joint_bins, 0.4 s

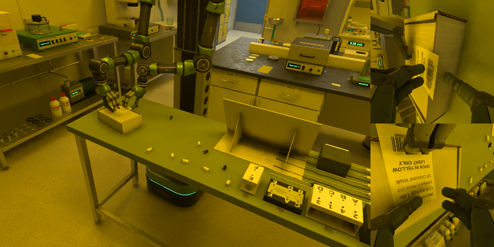R joints -2 9 87 0 -95 -83, 527 -121 946, 6 64 -77, 7 77 64, 30, tips 0 -24 145, 12 23 147, -12 23 146. L joints -57 1 86 -12 -78 51, 432 -115 920, 81 -10 -58, -57 7 -82, 30, tips 0 27 145, 12 -20 146, -12 -20 147. Torso joints 793. Base. Camera 1369 829 1608, -74 -43 -52, -52 85 4

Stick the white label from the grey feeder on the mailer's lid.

128 128 128 128 128 128 89 128 128 128 128 128 128 128 128 128 131 131 120 134 130 125 58 128 125 128 128 128 128 128 128 128 128 128 128 128
